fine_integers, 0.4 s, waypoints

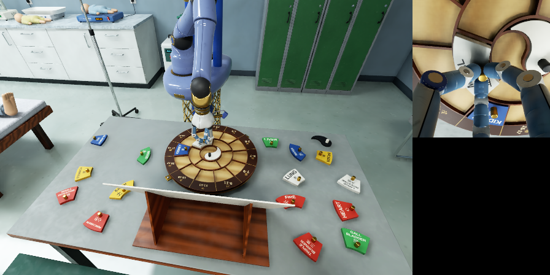R 445 261 47, -2 1 -100, 100 2 -2, 7, tips 0 -9 146, 10 6 146, -11 6 146. Base. Camera 1088 535 659, -70 -29 -65, -35 93 -3
44546,26145,4700,-21889,-22264,88,670,0,-926,14625,1035,603,14625,-1109,641,14589,0,0,0

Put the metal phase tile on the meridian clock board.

44546,26195,3853,-21842,-22271,75,0,0,-112,14235,-47,71,14026,-102,114,13993,-1,0,0
